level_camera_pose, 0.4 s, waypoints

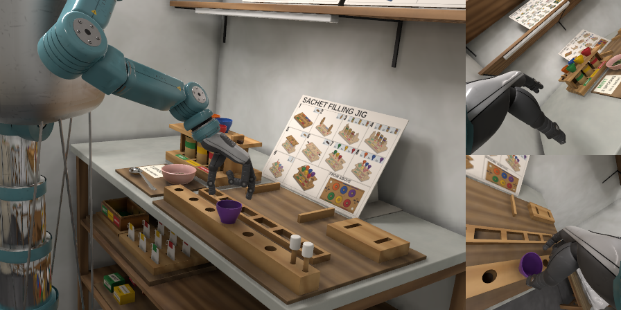R 22 376 1081, 0 100 0, 98 0 -18, 46, tips 15 5 125, 15 89 125, 6 44 74. L -473 263 1691, 50 86 14, -83 51 -23, 96, tips 15 12 123, 21 -106 124, 4 -106 125. Base. Camera 495, 2 26 97, 100 -7 0
R505594520500600500598500482046t500500500i500500500m500500500 L382566673550586514417551477096t500500500i500500500m500500500 B500500500

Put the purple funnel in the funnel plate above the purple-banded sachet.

R505601520500600500598500482046m500500499
